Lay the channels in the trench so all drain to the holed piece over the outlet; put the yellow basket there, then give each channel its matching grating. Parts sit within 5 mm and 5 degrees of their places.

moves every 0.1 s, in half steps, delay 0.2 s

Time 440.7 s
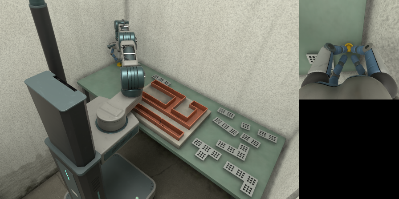C541 R456698590493600505494494600023t500480657i520500657m500521657r479500658e477626517

hold
hold
hold
R502502499
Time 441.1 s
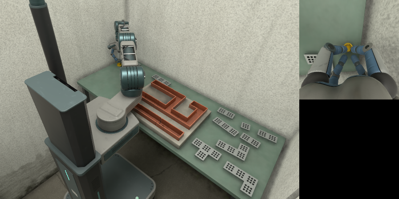C541 R456698590493600506494494600023t500480657i520500657m500521657r479500658e477626517

R502506499
R500514500499500498500
R500522500
R500522500
R502520499
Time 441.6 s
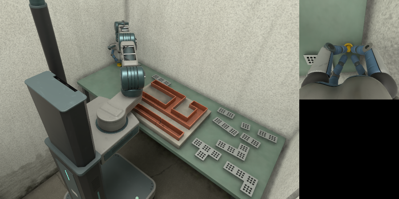C541 R456700590494600505494494600023t500480657i520500657m500521657r479500658e476628517

R499514498
R499508498
R500502500
hold
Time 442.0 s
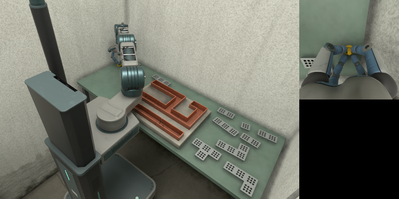C541 R456704590494600505494494600023t500480657i520500657m500521657r479500658e476629517

Rt500505500i495500500m500495500r506500500
hold
Rt500505500i495500500m500495500r506500500
Rt500504500i495500500m500495500r504500500
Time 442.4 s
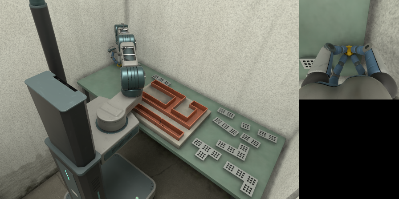C541 R456704590494600505494494600018t500482657i518500657m500519657r482500658e476629517

Rt500502499i496500498m500496498r505500498
Rt500505497i492500496m500492496r509500495
Rt500508495i486500492m500487492r515500491
Rt500509495i486500492m500486492r515500491
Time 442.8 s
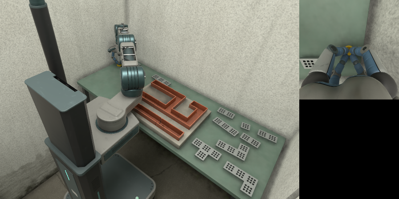C541 R456704590494600505494494600010t500486657i514500657m500515657r486500658e476629517

hold
Rt500508496m500487493r514500492
hold
hold
R500488500
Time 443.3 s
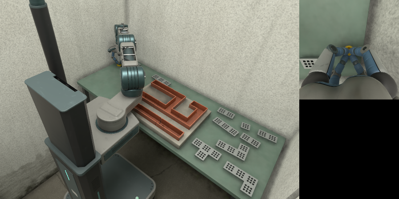C541 R456704590494600505494494600007t500487656i513500656m500513656r487500657e476629517

R502472499
R507448493
R514432488
R516432485
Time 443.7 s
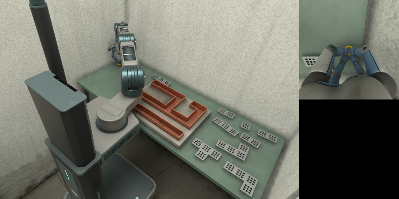C541 R457698590494600505494494600007t500487656i513500656m500513656r487500657e477626516

R518448484
R520488482e521494481
R522530483500500500500
R520560482
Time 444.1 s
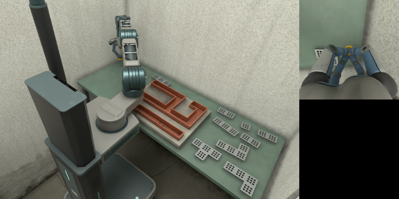C541 R461688586494600506494494600007t500487656i513500656m500513656r487500657e481620513

R515568483
R513552487
R510534493
R505518497
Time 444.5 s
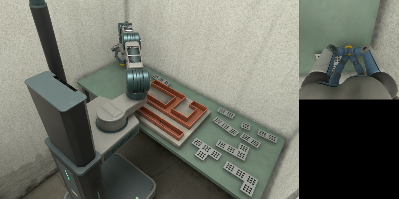C541 R464701583494600506494494600007t500487656i513500656m500513656r487500657e484624510

R502512499
R500506500
R500504500
hold
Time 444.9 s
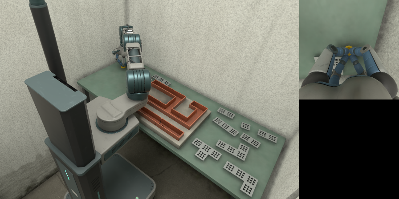C541 R465704583494600506494494600007t500487656i513500656m500513656r487500657e484625510

hold
R500500500
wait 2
Rt500504498i493500496m500493496r507500496
Rt500501500i501500500m500501500r501500500
Rt500498500i502500500m500502500r498500500
Rt500496500i504500500m500504500r496500500
hold
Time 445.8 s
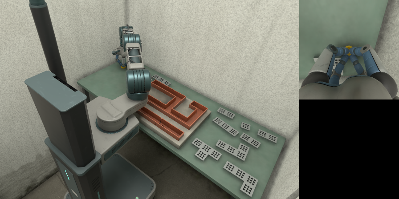C541 R465704583494600506494494600010t500487656i515500657m500515657r486500657e484625510

Rm500502500r497500500
Rt500498500i502500500m500502500r497500500
Rt500498501i502500501m500502501
R502492499t500498501r498500500
R502476496t500498501
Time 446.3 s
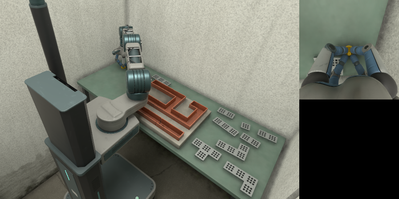C541 R465704583494600506494494600017t500482656i518500657m500518656r482500657e484625510

R511452488498500497500
R529426474493500493500
R535422470492500491500e507466481
R530440473493500493500e505476485
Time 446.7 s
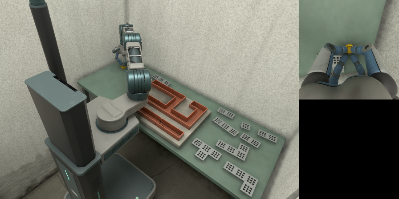C541 R467697581495600505494495600021t500480657i520500657m500520657r480500657e485620508

R518466484494500494500e499488491
R507486493
hold
hold
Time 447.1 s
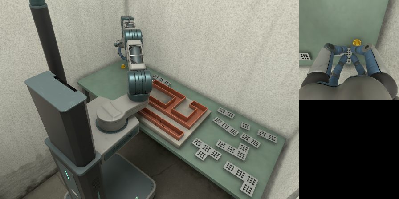C541 R472686576500600501494499600021t500480657i520500657m500520657r480500657e486616505

Rt500499500i501500500m500501500r499500501
Rt500489504i516500505m500511504r485500505
Rt500466507i551500506m500535507r457500507
Rt500446504i574500497m500558504r416500492
